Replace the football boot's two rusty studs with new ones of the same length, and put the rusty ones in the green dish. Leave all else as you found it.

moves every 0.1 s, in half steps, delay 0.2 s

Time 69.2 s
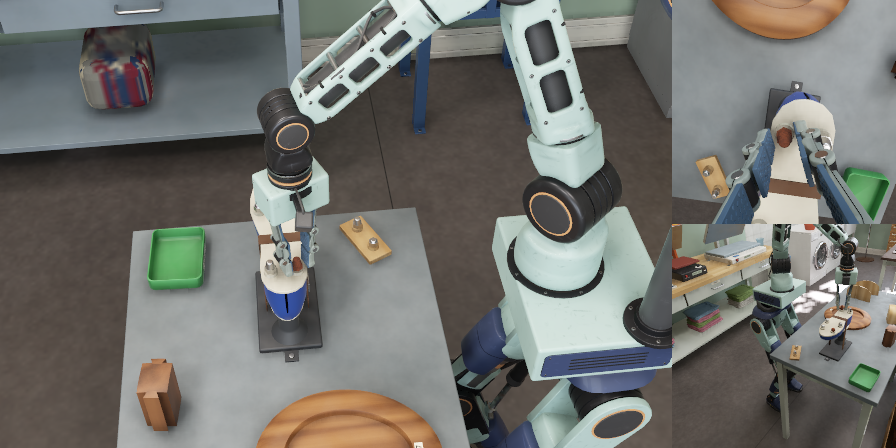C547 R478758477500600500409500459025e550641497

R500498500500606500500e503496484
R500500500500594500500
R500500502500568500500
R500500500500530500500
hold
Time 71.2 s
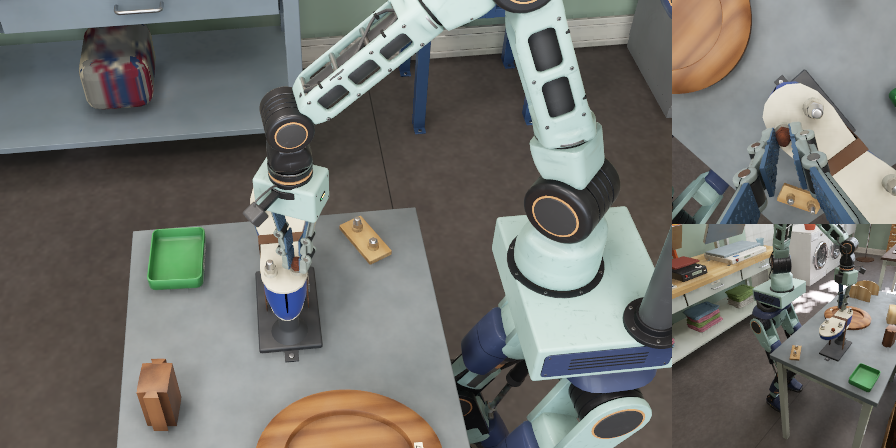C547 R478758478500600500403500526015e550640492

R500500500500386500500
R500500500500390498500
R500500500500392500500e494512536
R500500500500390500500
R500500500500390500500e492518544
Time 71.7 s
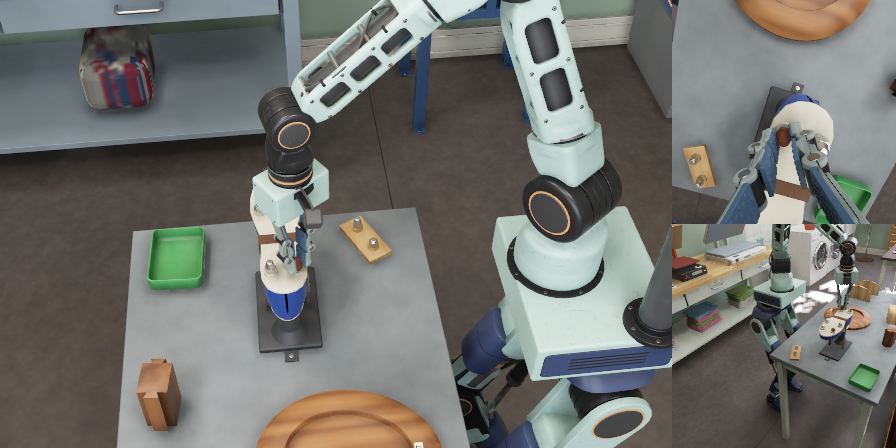C547 R478758478500600500429500429015e550642499

R500500500500390500500
R500500500500392500500e490526550
R500500500502388500500
R500500500500390498500e486534555
R500500500500388498500
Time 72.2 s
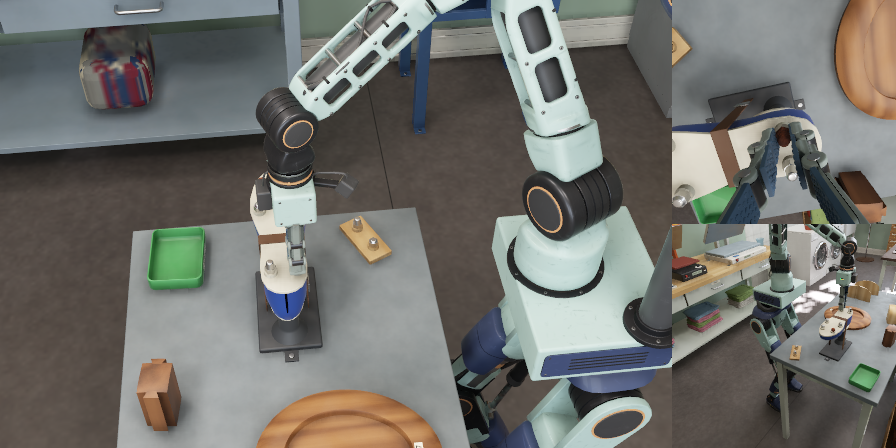C547 R478758477500600500526500403015e548647512

R500500500500390500500e485540557
R500500500500390500500
R500500500500390500500
R500500500500392500500e484550549
R500500500500388498500
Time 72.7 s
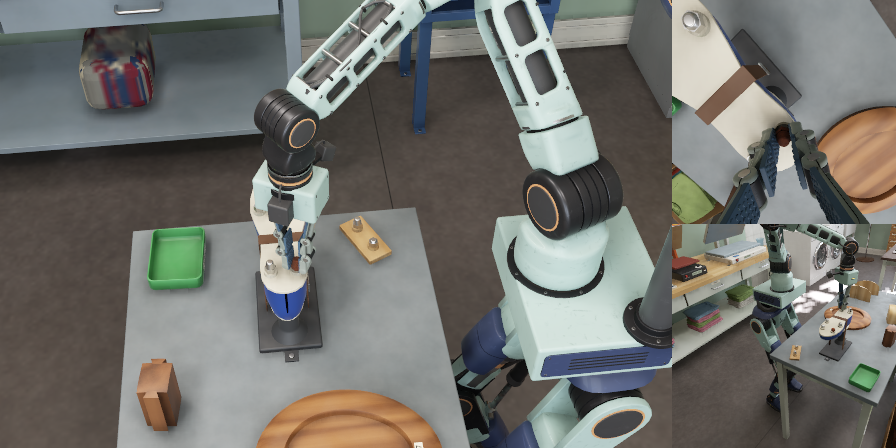C547 R478758477500600500597500474015e544657526

R500500500500390498500
R500500500500390500500e482554539
R500500500498392500500
R500500500498400498500
R500500500500416500500
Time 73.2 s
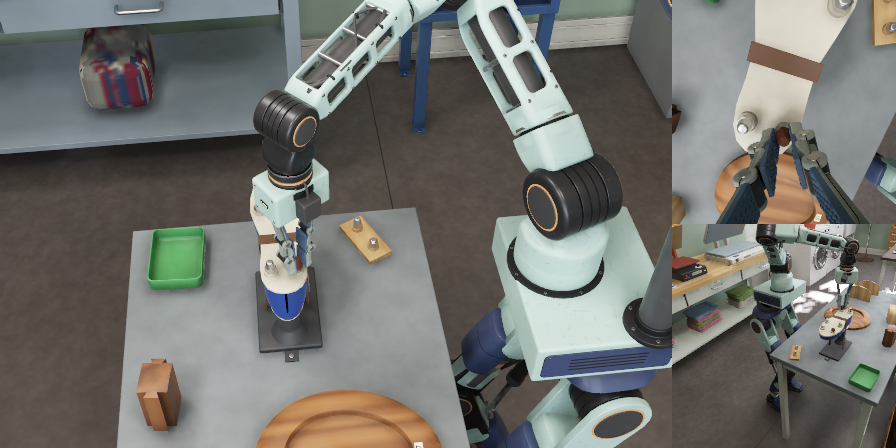C547 R478758477500600501572500570015e539670538

R500500500500452500500
R500502500500484500500
hold
hold
R500502500500500500510
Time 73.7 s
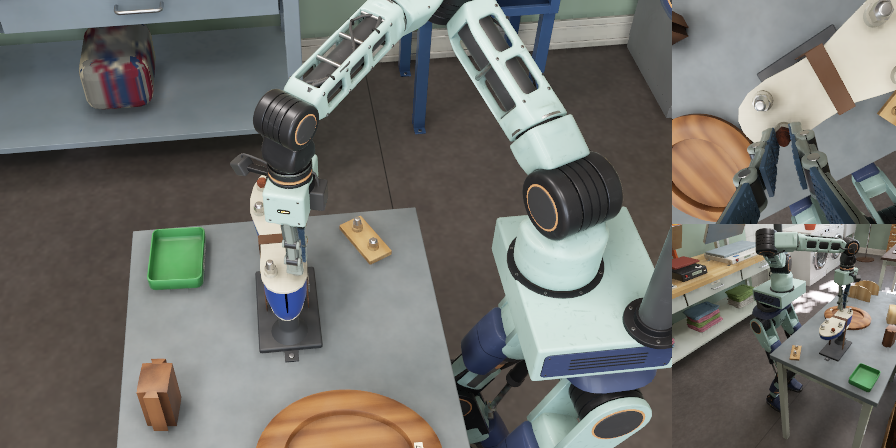C547 R478758478500600500519500598015e537678542

hold
R500500500
hold
R500500500500520500500e500496500
R500500500500554500500
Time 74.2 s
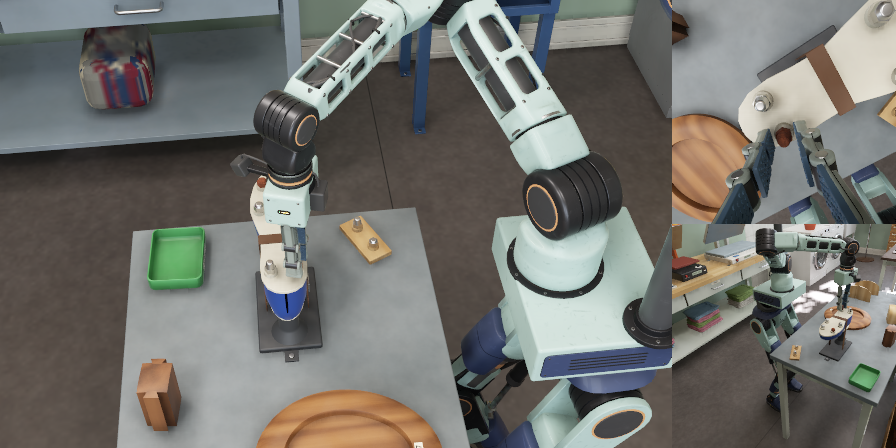C547 R478758478500600500519500598025e537678542

R500500500500582500500
R500500498500600500500
R500500500500610500500e519454469
R500498500498612500500
R500498500498610502500
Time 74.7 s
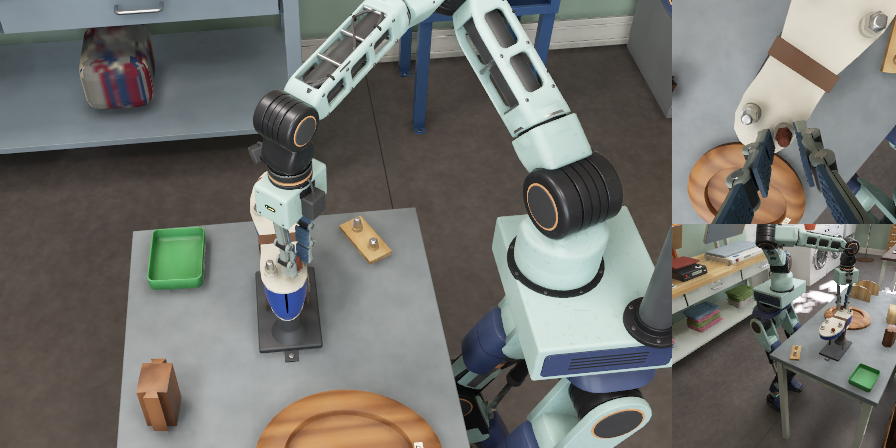C547 R478758477500600500568500574025e539671538

R498498500500612502500e518450457
R500500500500608500500
R500500500500608500500
R500500500500610500500e516460449
R500498500500612500500
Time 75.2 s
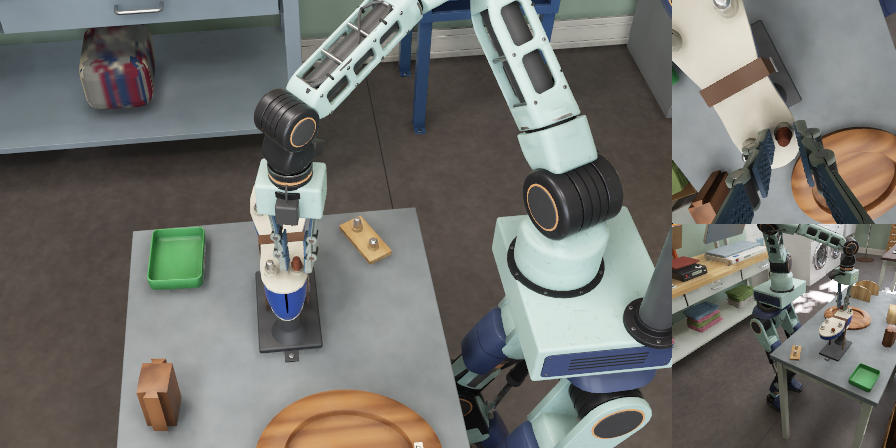C547 R478758477500600500598500478025e544658527

R500500502498610500500
R500500500500610500500e512468449
R500500500500608500500
R500498500500608500500
R500498500500608500500e508480458
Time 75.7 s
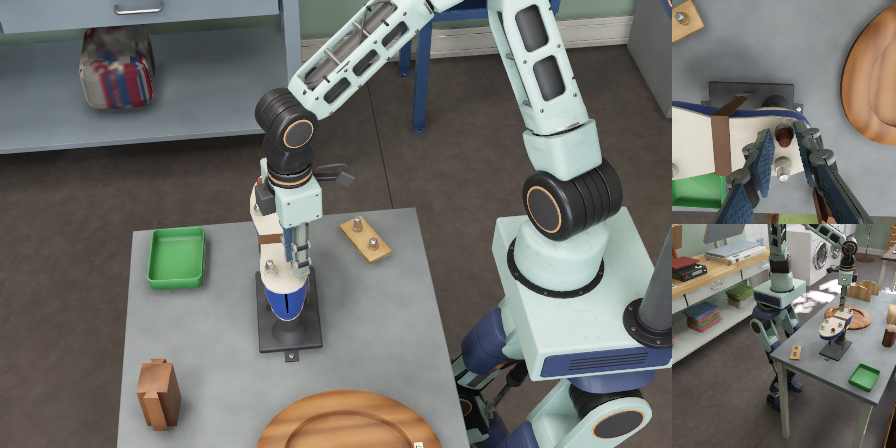C547 R478758478500600500529500404025e548647512

R500498498500612502500
R500500500500610500500
R500500500500608500500e505490470
R500500500500610500500
R500500502500612502500
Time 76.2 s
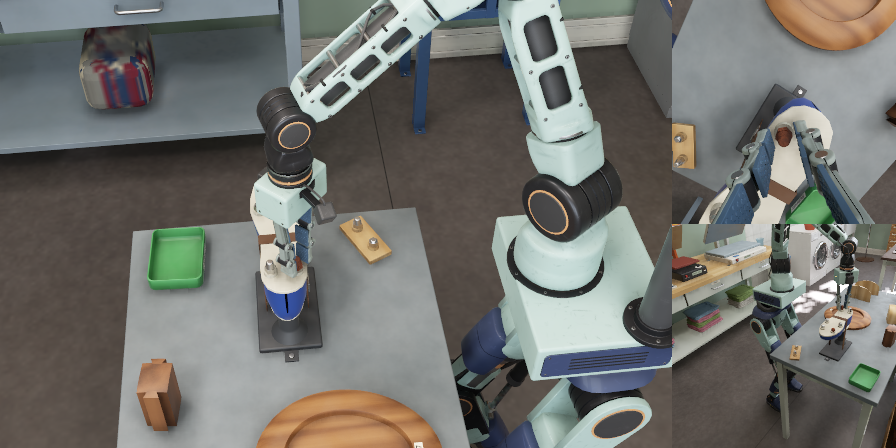C547 R478758477500600500432500427025e549642500

R500500500500610502500
R500500500500608500500e501496482
R500500500500604500500
R500500500500596500500
R500500498500568500500
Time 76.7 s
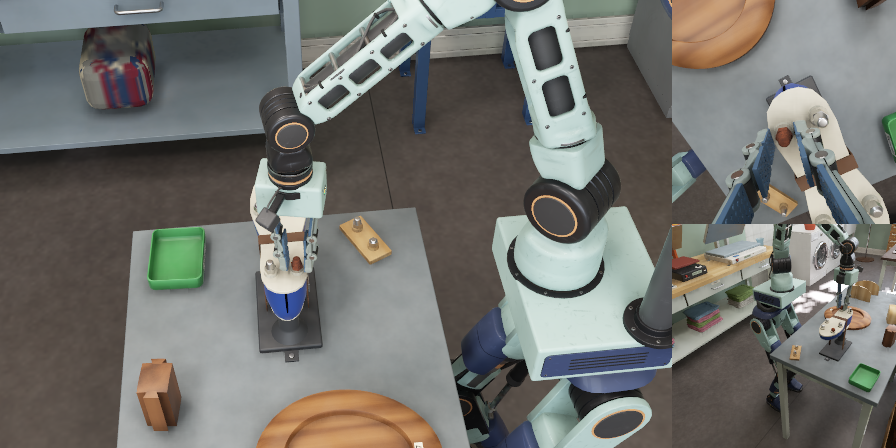C547 R478758477500600500402500521025e550640492

R500500500500530500500
hold
hold
R500500500500498500486
hold
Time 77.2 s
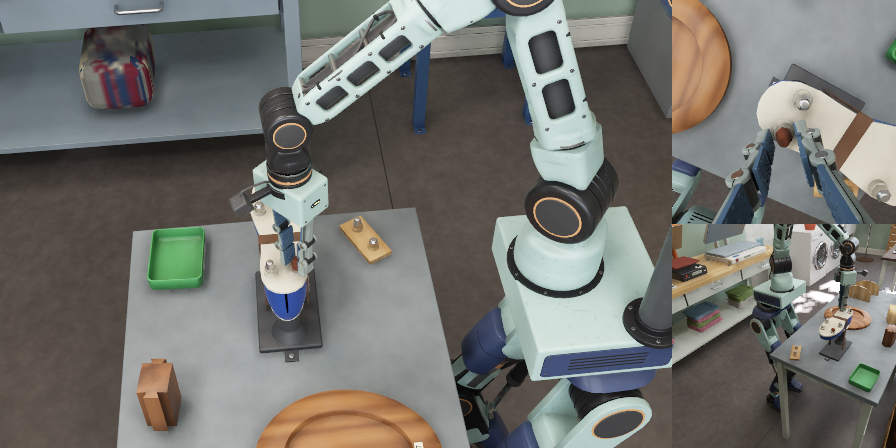C547 R478758477500600500425500566025e550640490

hold
hold
hold
hold
R500500500500500500495
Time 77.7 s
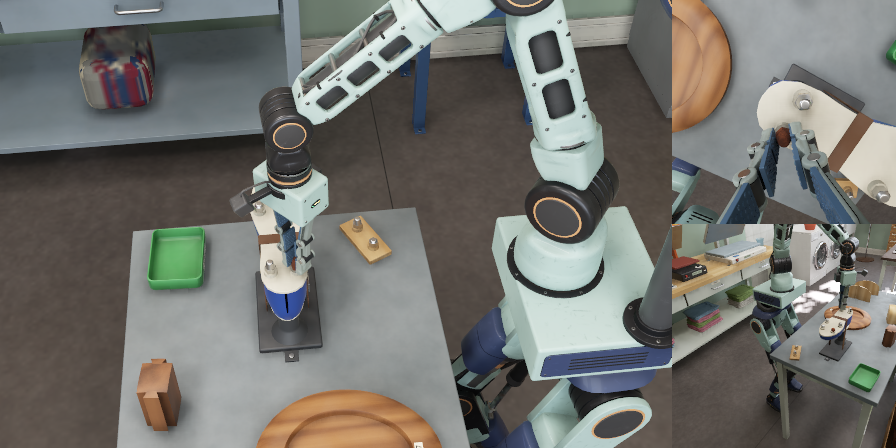C547 R478758477500600500424500566015e550640490

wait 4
R500500500500466500500
R500500500500428500500e501502516
R500500500500404500500
R500500500500396500500
R500500500500392500500e499504524
R500500500500388500500
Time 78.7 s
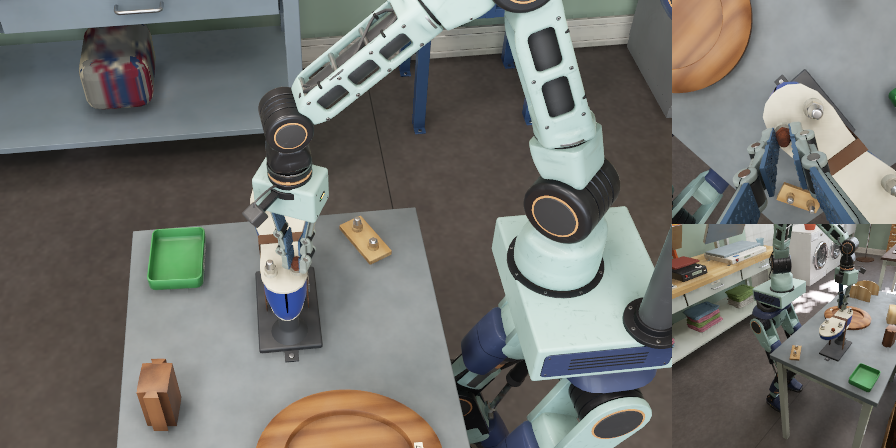C547 R478758477500600500403500525015e550640492

R500500500500388500500e497508532
R500500500500390500500
R500500500500390500500
R500500500500390500500e494514540
R500500500500388500500
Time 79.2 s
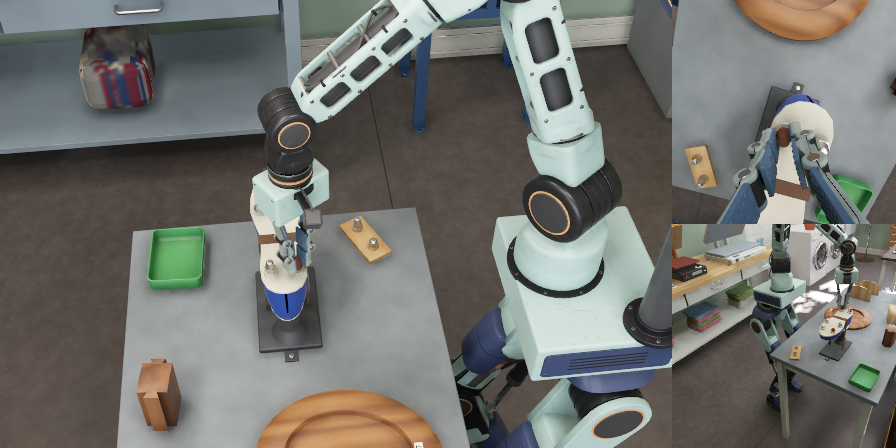C547 R478758477500600500429500430015e550642500

R500500500500390498500
R500500500500390498500e490526550
R500500500500390500500
R500500500500390500500e489534559
R500500500500390500500
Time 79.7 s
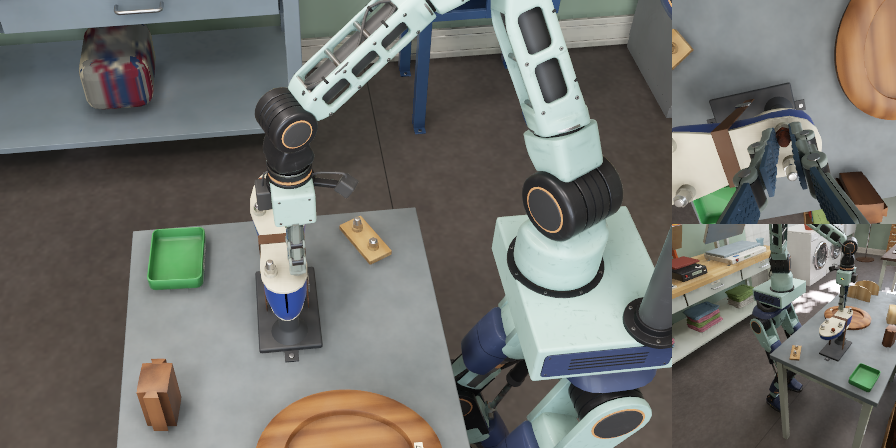C547 R478758477500600500525500403015e548647511

R500500500500390498500
R500500500500390500500e482544555
R500500500500390500500
R500500500498390498500
R500500500500390498500e480554547
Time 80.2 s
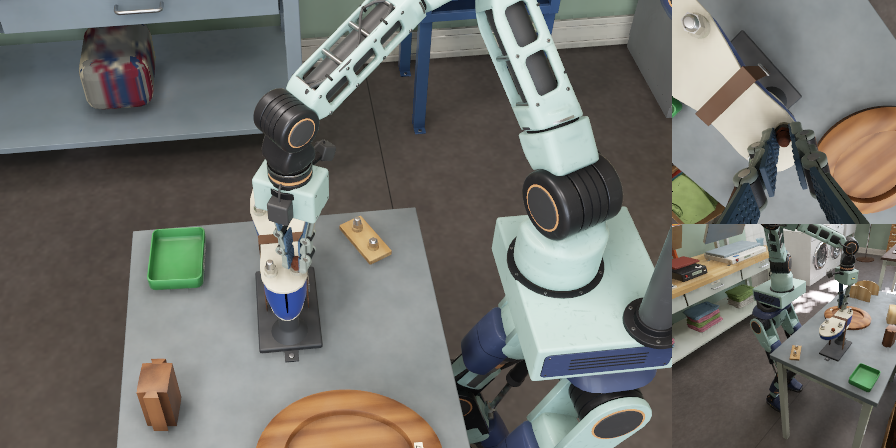C547 R478757477500600501596500473015e545657526

R500500500500390500500
R500500500498388500500
R500500500500392500500e482552535
R500500500500400500500
R500500500500414498500
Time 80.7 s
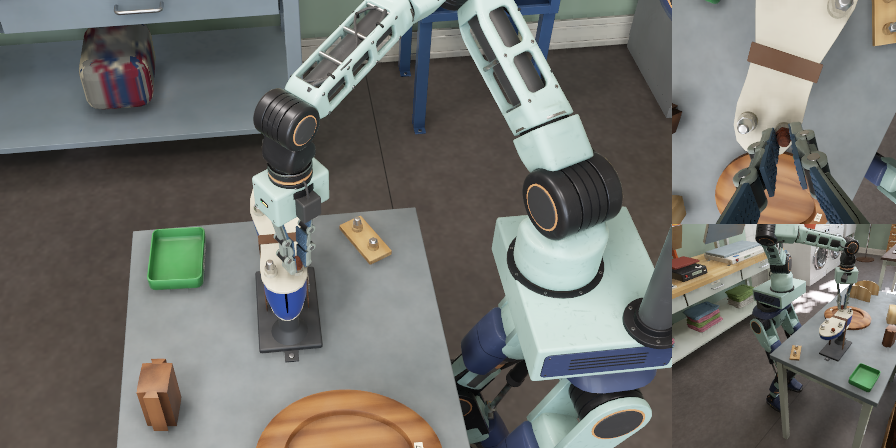C547 R478757478500600500572500570015e540670538

R500500500500450500500
R500500500500484500500
hold
hold
R500500500500502500510
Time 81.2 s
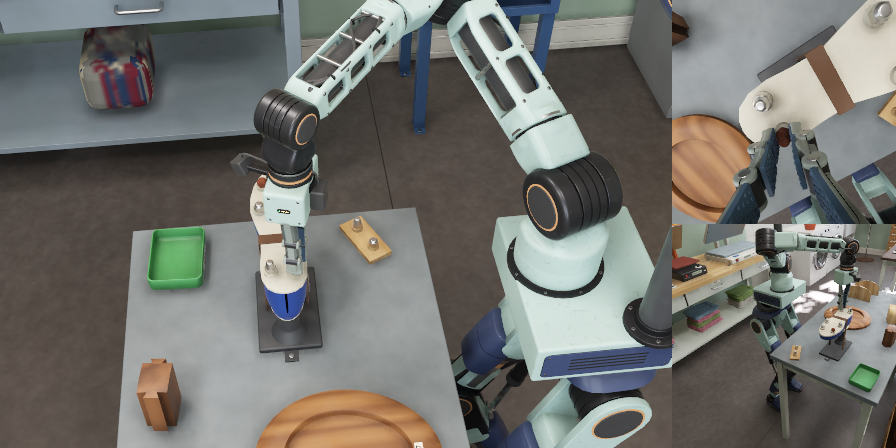C547 R478757478500600500519500598015e537678542

hold
hold
hold
R500500500500506500500
R500500500500534500500
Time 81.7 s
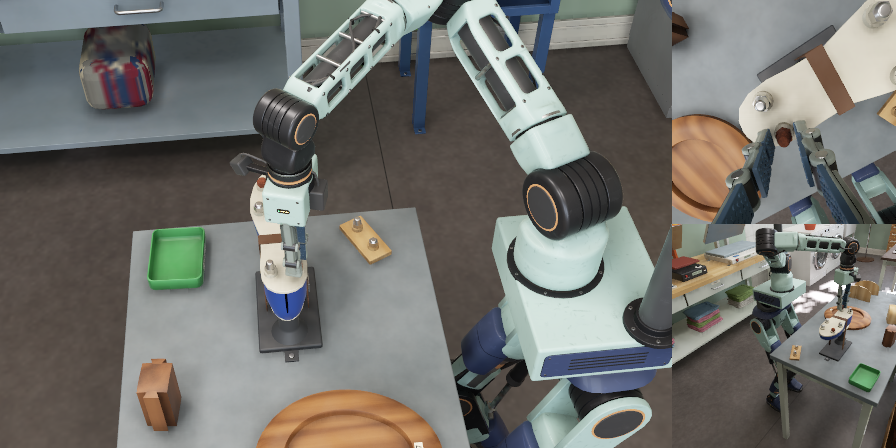C547 R478757478500600500520500598025e537678542

R500500500500568500500e509474488
R502500500498592500500
R500500500500606500500
R500500500500610500500e518450465
R500498498500610500500
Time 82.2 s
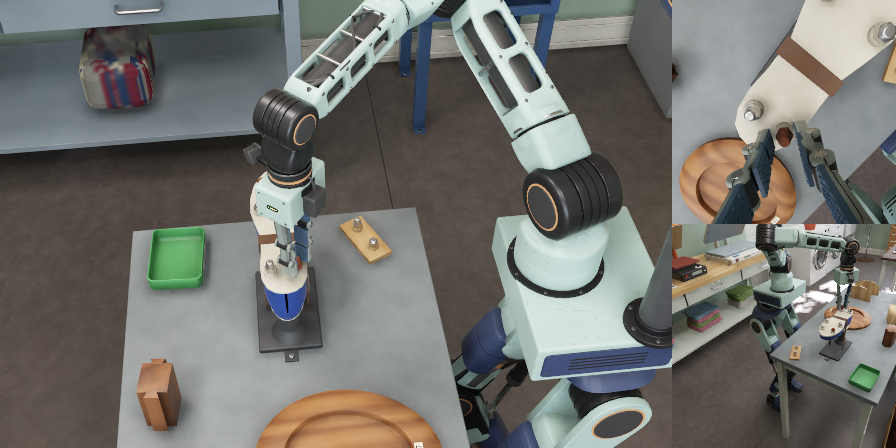C547 R478757478500600500560500580025e539672539

R500500502500610500500
R500498500500612500500e518452457
R500498498500608502500
R500500500500608502500
R500500500500610500500e516462449
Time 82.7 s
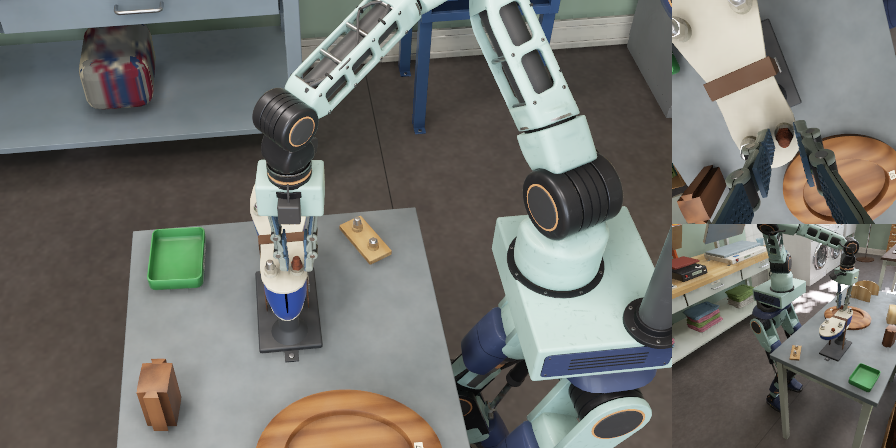C547 R478757477500600500599500487025e544659528

R500500500498612500500
R500500500498610500500
R500498500500610500500e510472450
R500498500500610500500
R500500500500610500500
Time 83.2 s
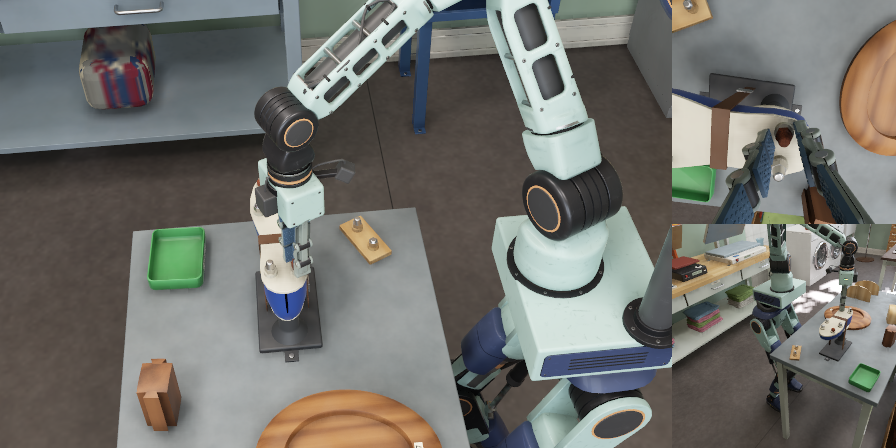C547 R478758478500600500539500408025e548648513

R500500500500610500500e506482458
R500498500500610500500
R500500502500612500500
R500500500500612502500e505490470
R500500500500608500500
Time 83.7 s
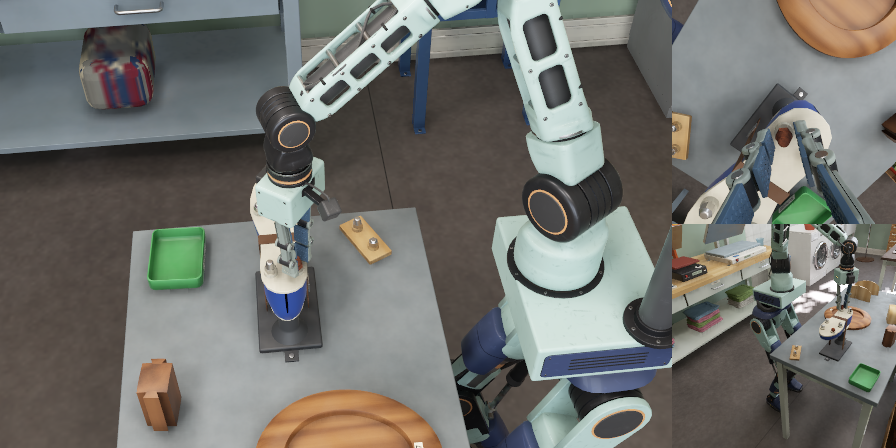C547 R478757478500600500441500419025e550642501

R500500500500608500500
R500500498500608500500
R500498500500608500500
R500500502500600500500e503498486
R500500500500584502500
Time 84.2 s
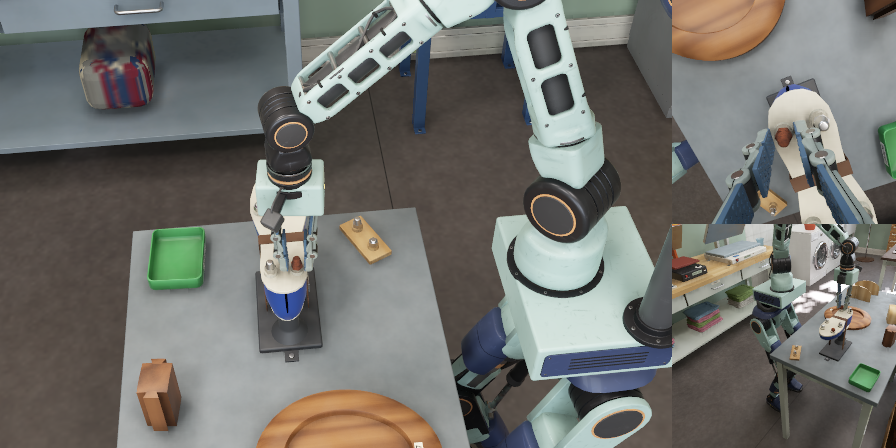C547 R478757477500600500401500511025e550640493

R500500500500550500500
hold
R500500500500502500500
R500500500500500500486
hold
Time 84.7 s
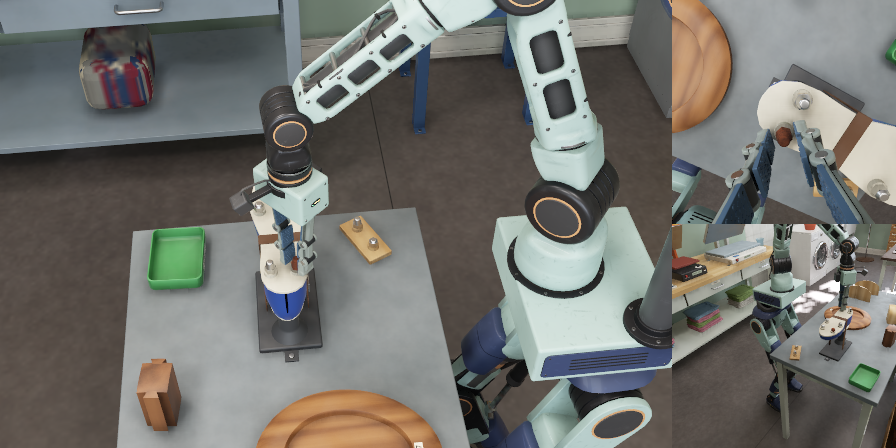C547 R478757477500600500425500566025e551640490

hold
hold
hold
R500500500500500500495
R500500500500500500504
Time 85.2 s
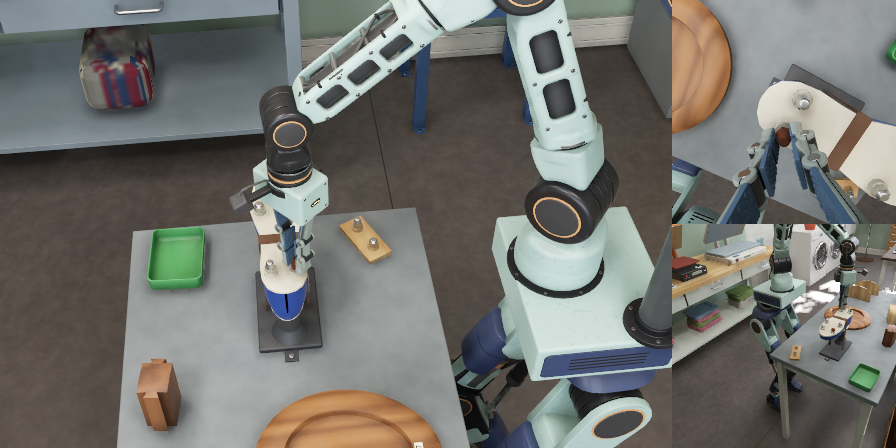C547 R478757477500600500425500566015e551640490

hold
hold
R500500500500466500500
R500500500500430500500
R500500500500408500500e499502520
R500500500500398500500
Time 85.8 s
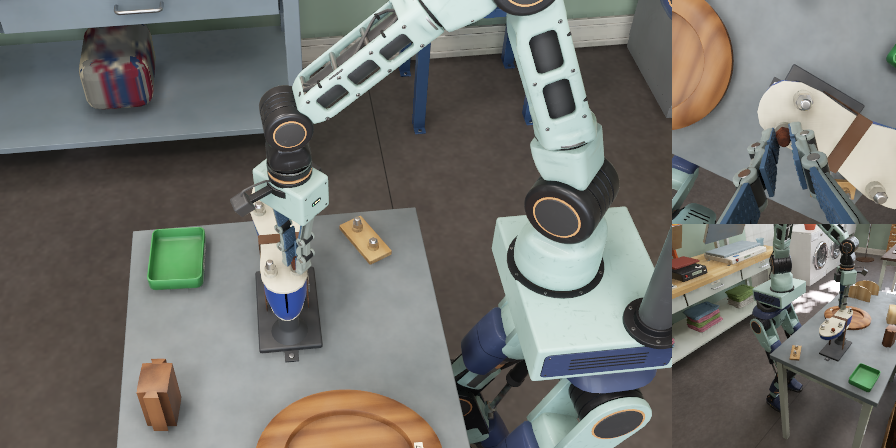C547 R478757477500600500419500558015e551640490

R500500500500390500500
R500500500500390500500e499506526
R500500500500390500500
R500500500500388500500e497510532
R500500500500388500500
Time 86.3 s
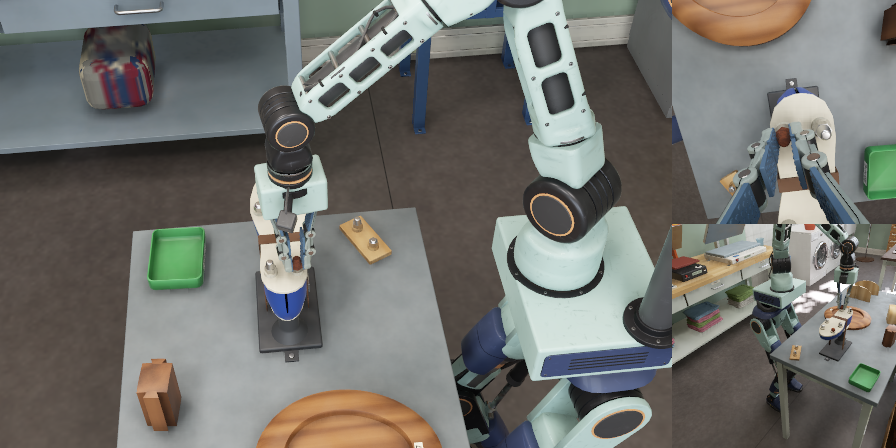C547 R478757477500600500406500467015e550641496

R500500500500388500500e494514540
R500500500500388500500
R500500500500390500500e492520546
R500500500500390500500
R500500500500388500500e488528555
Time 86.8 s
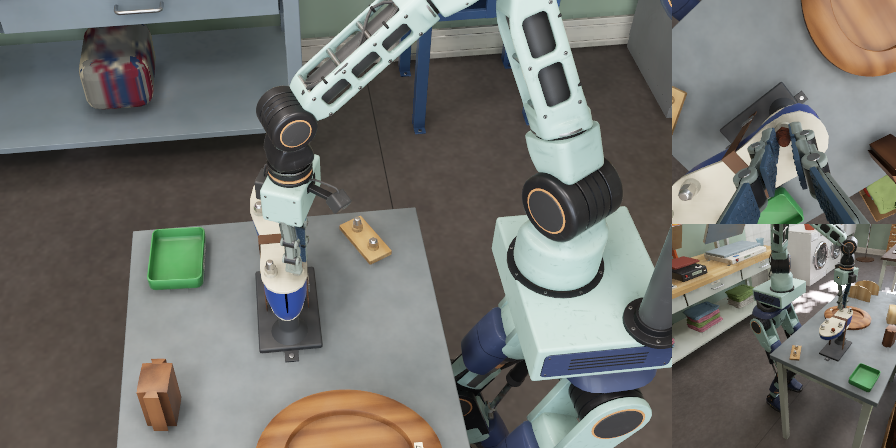C547 R478757477500600500482500402015e549644506

R500500500500388500500
R500500500500388500500
R500500500500392500500e484540555
R500500500500390500500
R500500500500388498500
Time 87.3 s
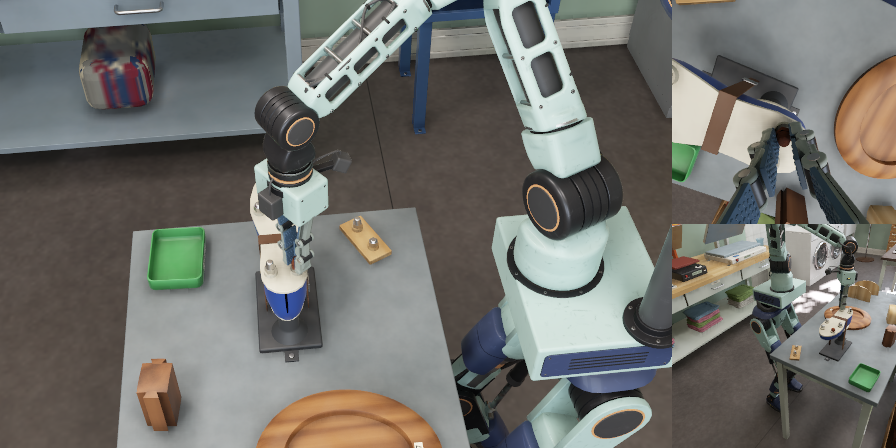C547 R478757478500600500576500435015e547651519

R500502500500388498500e480552551
R500502500500390500500
R500502500498392500500e482552545
R500502500500404500500
R500500500500422500500
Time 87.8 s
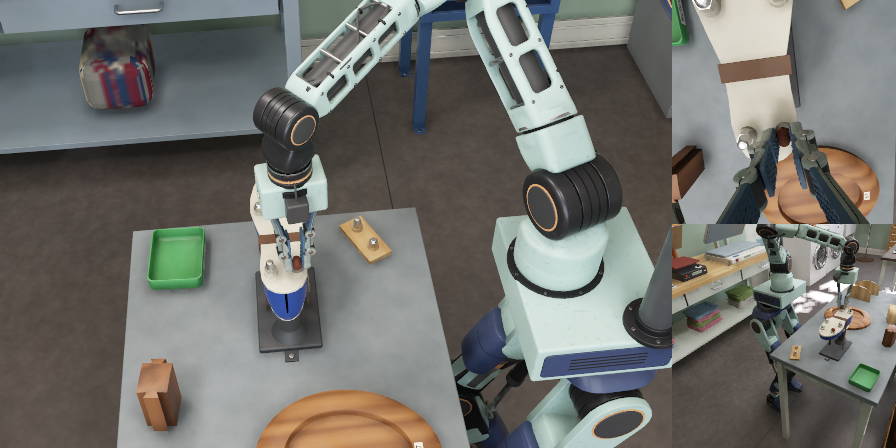C547 R478757478500600500594500533015e542664533

R500498498500454500500e491526516
R502496500
R500496500
hold
hold
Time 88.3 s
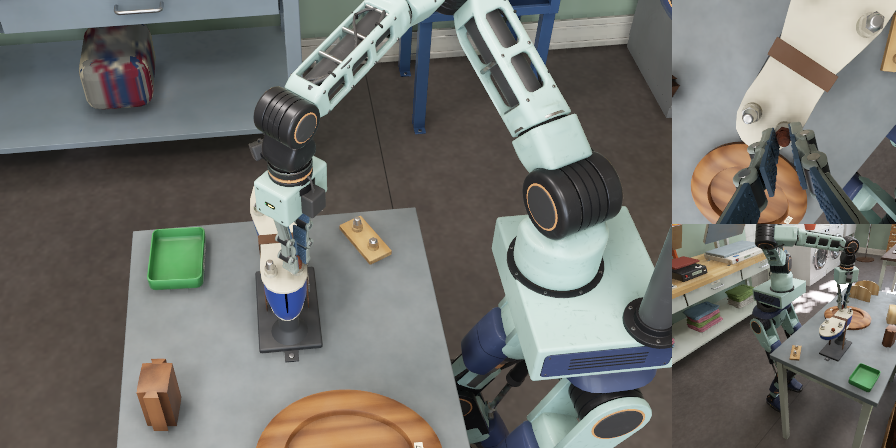C547 R478756478499600500561500579015e539672539

hold
R502486500
R500472500
R494458502
R486450509500502498500
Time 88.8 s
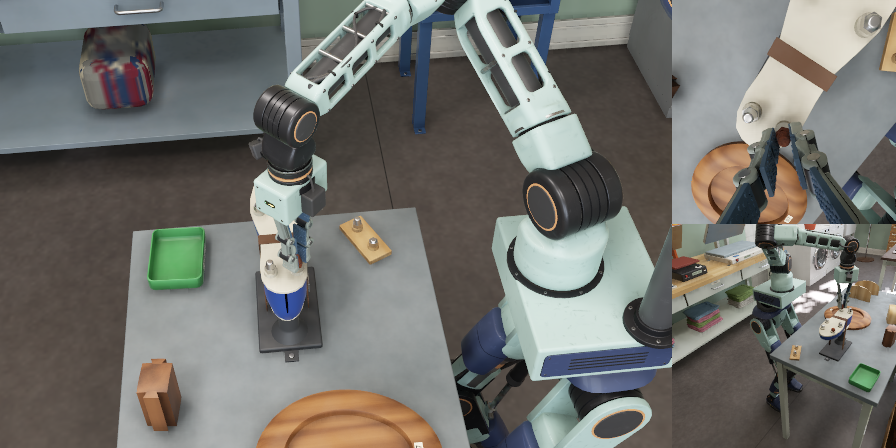C547 R478755478500600500561500579015e540671539

R463458526500506498500
R438476541500508500500
R414494554500510500500
R403506562500514502500e454532494
R399514567502516502500e450538492
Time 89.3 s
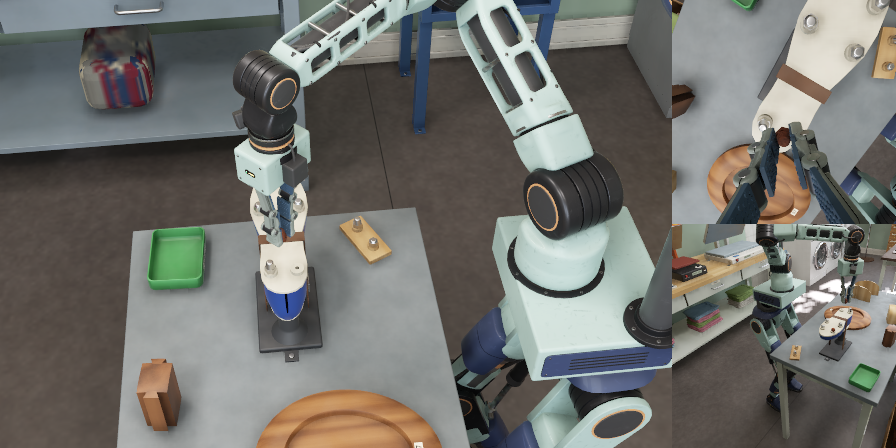C547 R470745483500600500564500577015e539670537

R397516571502516502500e445538486
R397522569502514502500e443540481
R401530566502514504500e441546479
R407546562502516504500e441552475
R413562558502516504500e441558473
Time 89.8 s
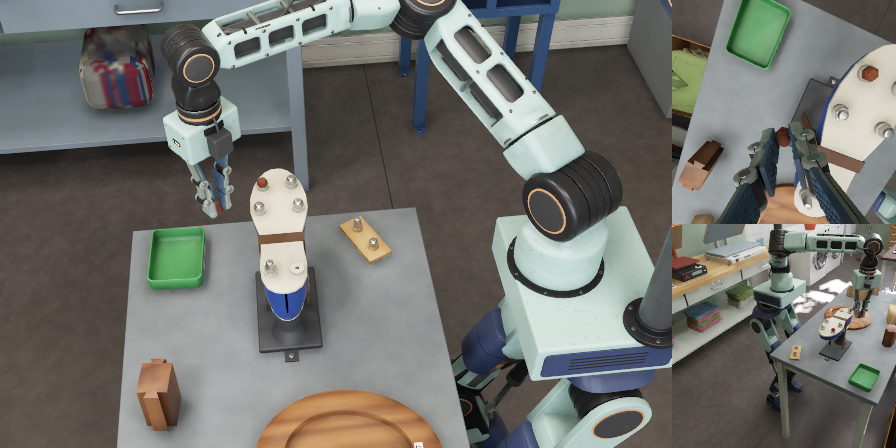C547 R443748501502600499574500568015e524681534

R424582547502514504500e449564478
R442596537504514504500e457562482
R461602526502514502500e469558489
R477592515502512504500e482548501
R488572507502510504500
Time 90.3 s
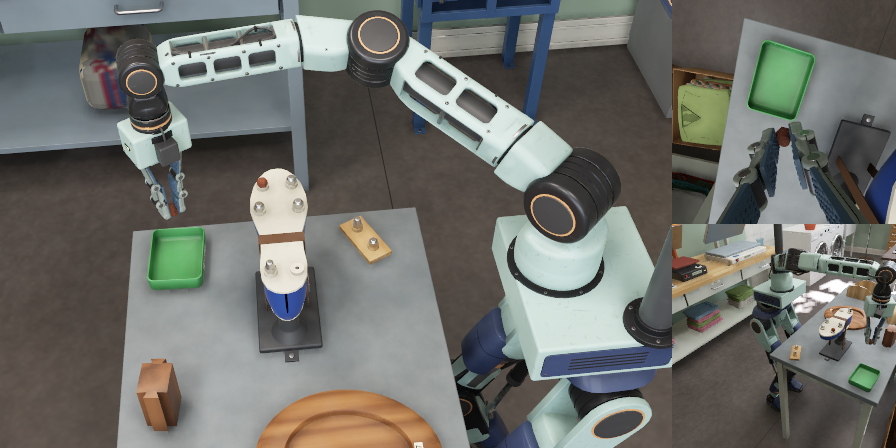C547 R422767515501600500583499556015e508698526

R496548500500506502500
R500524500
hold
R500500500
hold
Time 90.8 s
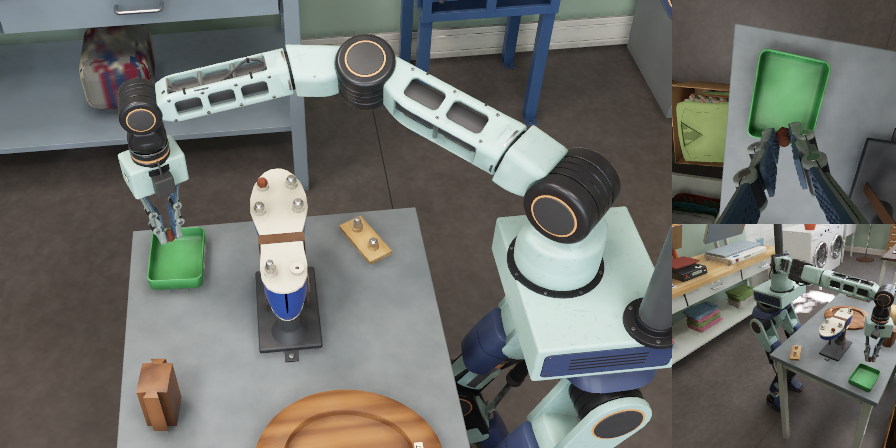C547 R418784517500600500586500550015e506706527

R500502500
R500516498
R500532498
R502554498
R502570498
R502570496
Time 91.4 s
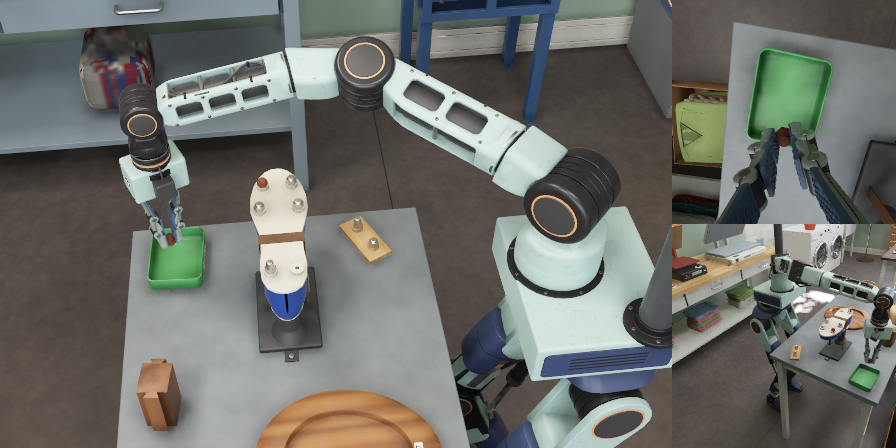C547 R418787517500600500586500550015e505707527

R502558496e496534504
R502542498
R500530500
R500514500
R500504500
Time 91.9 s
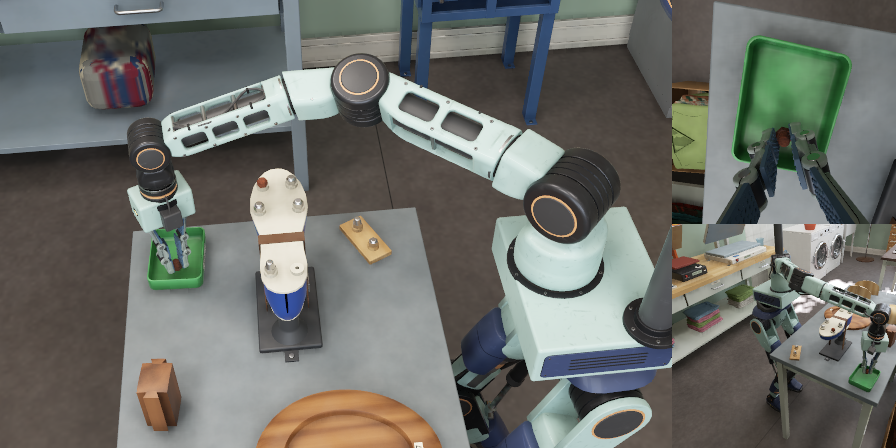C547 R419803516500600500586500550015e504716527

hold
hold
R500502500500500500513
hold
hold
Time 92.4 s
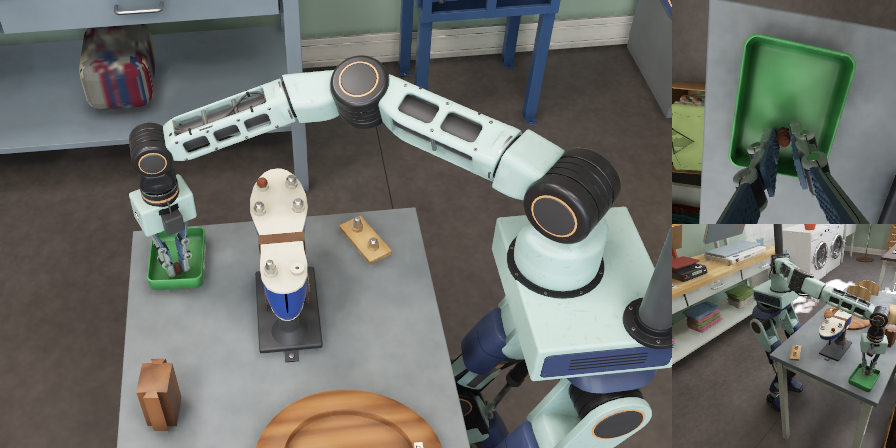C547 R419805516500600500586500550015e504716528

hold
hold
hold
R500484500
R500466500
R500440500
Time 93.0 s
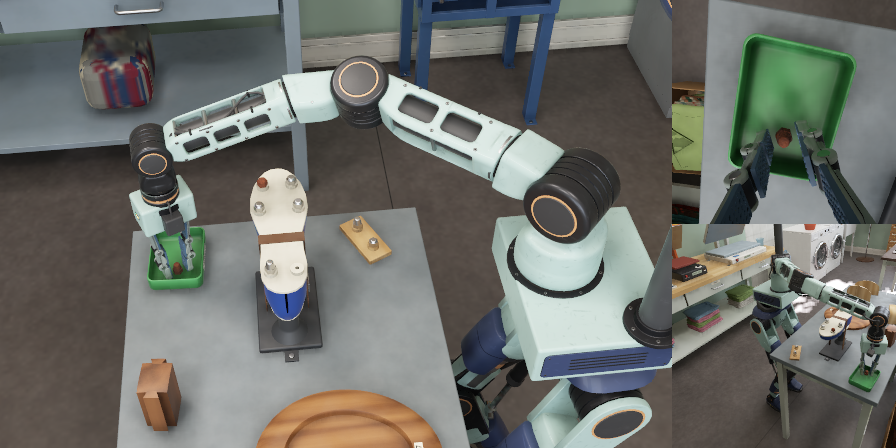C547 R419805516500600500586500550028e504717528

R500420500500502500500
R500394500500504500500e506450496
R502380500500506498500e506450490
R506376502500508498500e510446490
R514376503500510500500e516440493
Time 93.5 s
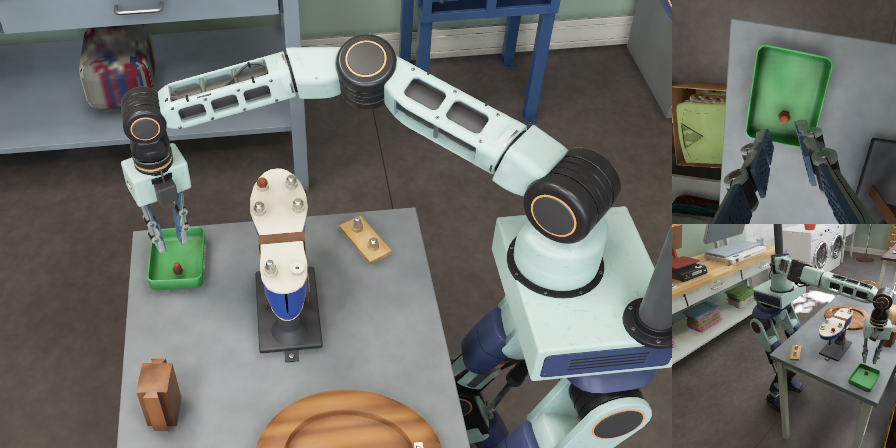C547 R419784516499600500587501549028e506707528

R535382510500512500500e532434509
R555394516500514498500e547434522
R575412523500514498500e568436539
R595432530500514498500e588438552
R612454535498514498500e605442555
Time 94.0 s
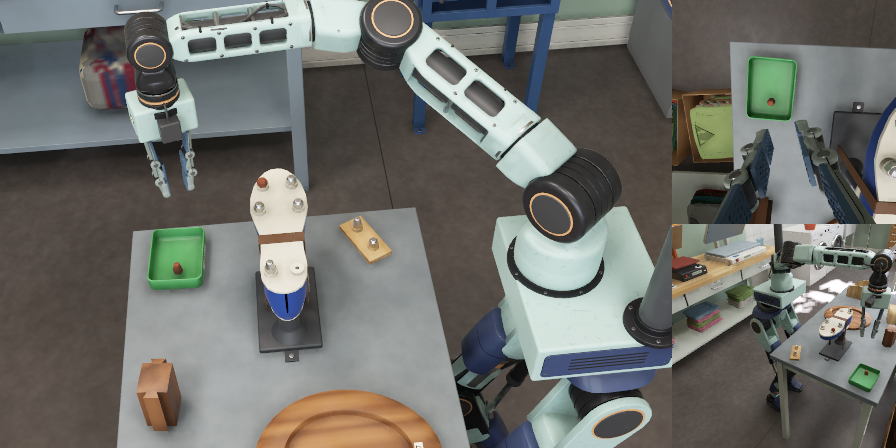C547 R428752518499600501592500539028e514689529

R618474535498514498500e610450551
R622490537498514498500e616458547
R622502537498514498500e618466539
R622514537498514498500e615476531
R622524537498514496500e615482523
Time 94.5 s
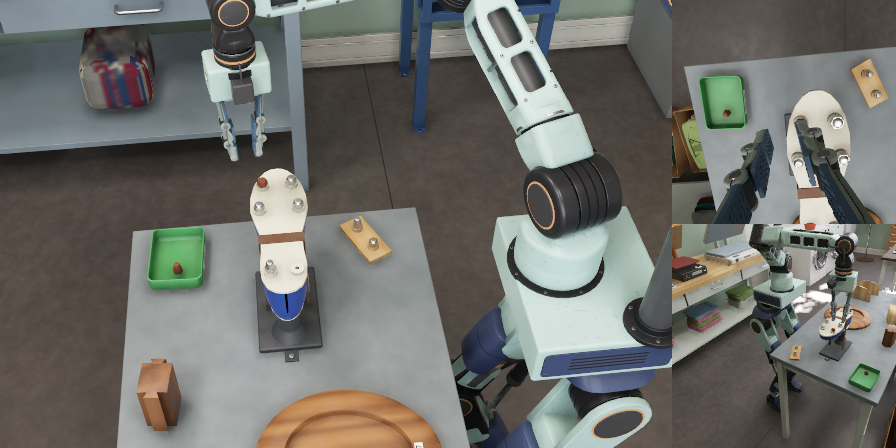C547 R459743528499600501597501526028e543674543

R618538535498514496500e611490519
R610552533498512498500e601500516
R597572530498512498500e587510514
R581588524500514498500e565518513
R563606519500514498500e541528518
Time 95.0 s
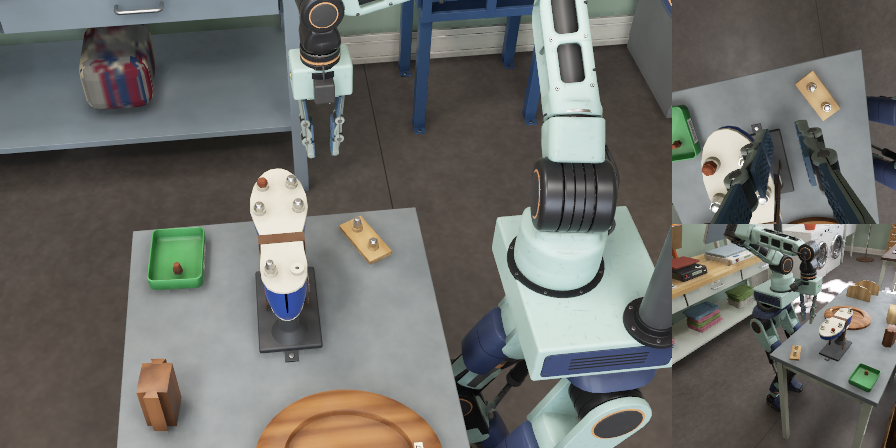C547 R490753537499600500599501514028e574669549

R545616514500514498500e517534523
R524610507500512498500e495536524
R508598502500508500500
R504576500
R502548500500502500500
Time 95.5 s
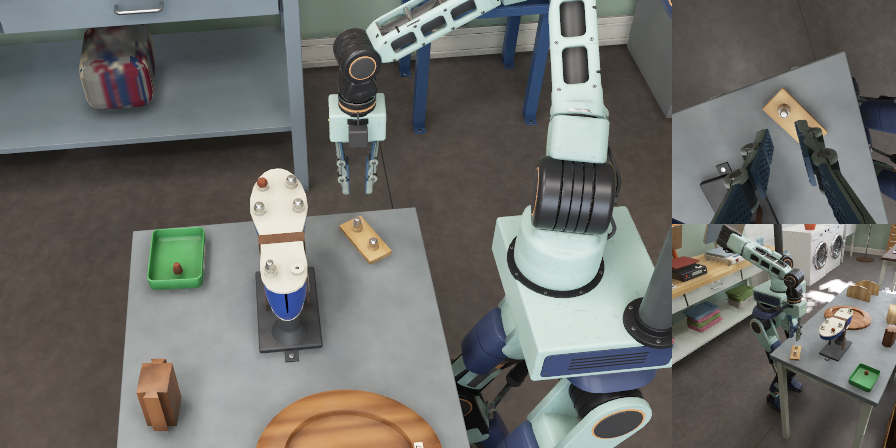C547 R503782541500600500600500502028e583677554

R500524500
hold
hold
hold
R500514500500500500497
R500530500
